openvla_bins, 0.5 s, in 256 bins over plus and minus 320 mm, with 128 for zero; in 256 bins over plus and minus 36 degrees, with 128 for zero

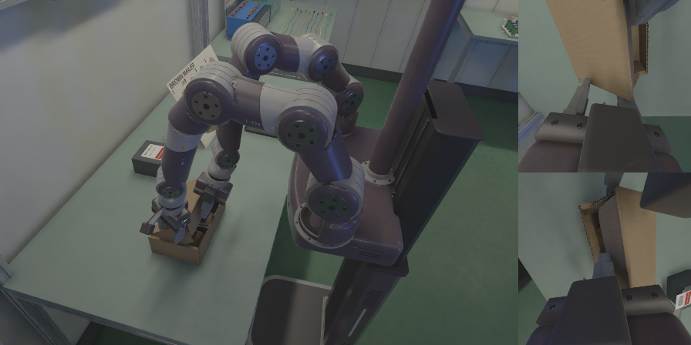R -160 118 998, -33 76 56, -92 -40 1, 0. L -245 163 933, -20 65 74, 76 58 -30, 51. Base. Camera 1679, 6 -73 -68

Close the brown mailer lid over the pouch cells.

132 133 131 128 128 128 0 130 135 133 124 139 139 138 128 128 128
